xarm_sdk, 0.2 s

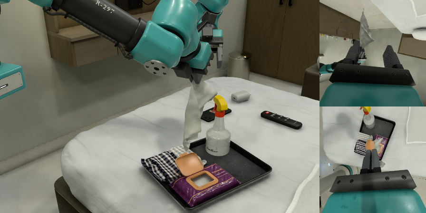R 743 231 881, 5 62 -79, 100 -9 0, 2. L 709 419 852, 31 -76 -58, 93 38 -1, 61. Camera 999 -498 1170, -40 81 -44, 90 43 -2
right.set_servo_cartesian([743.4, 231.3, 880.8, -179.6, -38.2, 84.7])
right.set_gripper_position(15)
left.set_servo_cartesian([708.7, 419.1, 851.6, -179.3, 54.6, 112.8])
left.set_gripper_position(551)

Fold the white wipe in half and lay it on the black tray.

right.set_gripper_position(28)
